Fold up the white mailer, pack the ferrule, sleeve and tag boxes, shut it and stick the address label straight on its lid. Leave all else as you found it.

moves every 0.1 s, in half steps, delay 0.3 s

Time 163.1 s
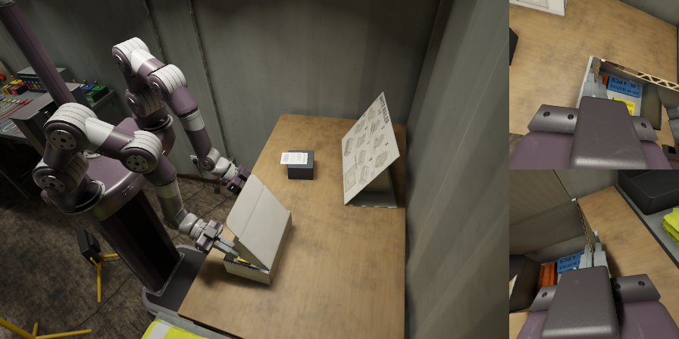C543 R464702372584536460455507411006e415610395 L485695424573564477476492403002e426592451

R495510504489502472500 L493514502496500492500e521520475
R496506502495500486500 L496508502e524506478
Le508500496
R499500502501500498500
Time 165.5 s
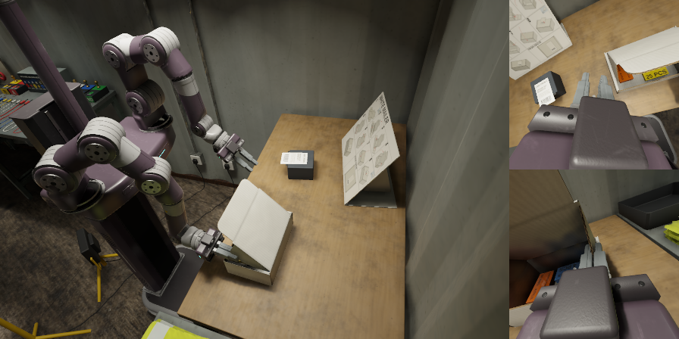C543 R463706372590505456456511411006e412635398 L481673441569565469434539435020e423571466

L504474451528526496500
L495484442528526496540
L490490436528526496540
L487496433528526496540
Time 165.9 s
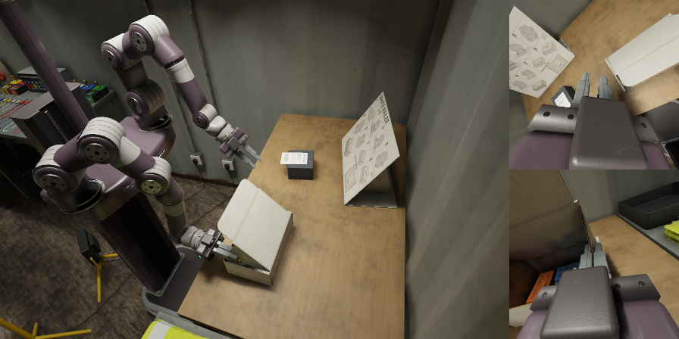C543 R463706372590505456456511411006e412635398 L484663433565570471425552459020e418562466

L485498432527526497510
L484500434527526497500
L483504435528526496500
L480508436526526495500
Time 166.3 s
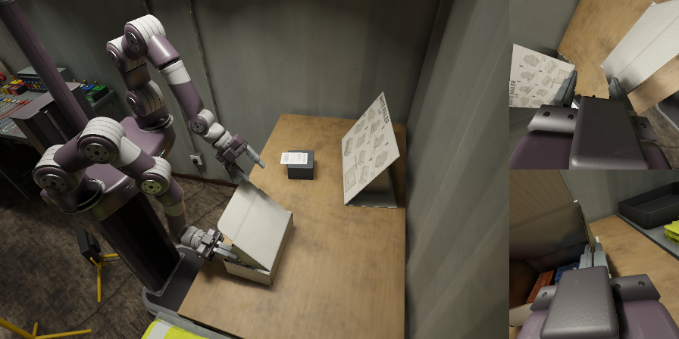C543 R463706372590505456456511411006e412635398 L483662419561575474421560486062e419559457

L477512436525526496500
L474516444525524496500
L471524471517516497500
L468530499
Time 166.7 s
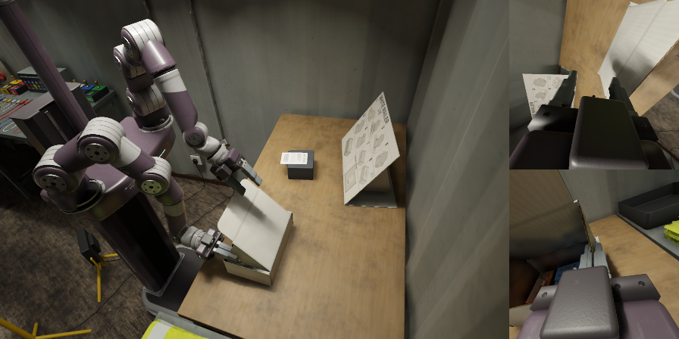C543 R463706372590505456456510411006e412635398 L479664404558578479422561514062e421559445

L469530512500500503500
L472528514501500508500
L473536513503500510500
L476548512503500510500
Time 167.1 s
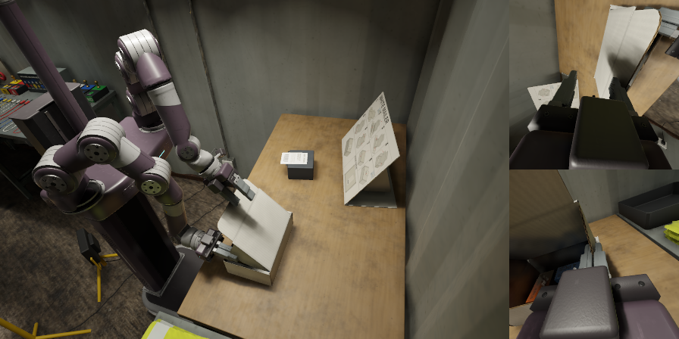C543 R463706372590506456456510411006e412635398 L473670399557580482425560528062e421562436

L484554508503500510500
L492556504504500508500
L502554501504500508500
L508550499502500507500
